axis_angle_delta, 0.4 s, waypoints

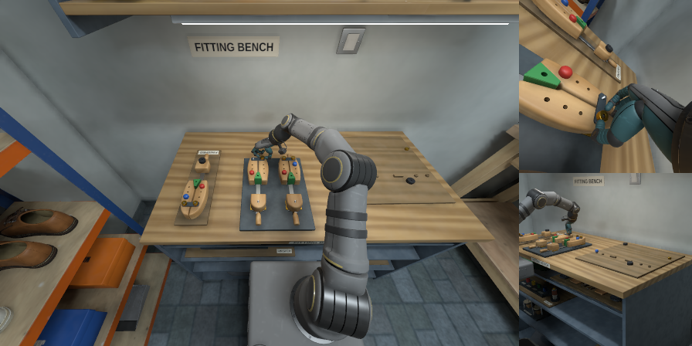R 588 148 61, 1 0 -100, 31 95 0, 12, tips 14 22 91, 14 56 92, 5 36 62. Base. Head 0 49. Camera 18 159 623, 65 0 -76, 0 -100 0

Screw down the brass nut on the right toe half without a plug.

position: -0.1 -0.1 -0.1; rotation: 0.22 0.49 0.84 1.0; gripper: 0.8; thumb: 0.0 0.3 0.0; index: 0.0 -0.3 0.0; middle: 0.0 0.0 0.0
base: 0.0 0.1 0.0
head: -0.4 -0.1
